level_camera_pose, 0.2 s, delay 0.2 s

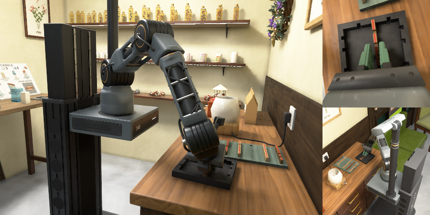R 158 301 667, 30 66 69, 92 0 -40, 17. Base. Camera 1156, 1 20 98, 100 -3 0
R540575417530566569592500460017 B500500500

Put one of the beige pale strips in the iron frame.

R540572417530566569592500460017
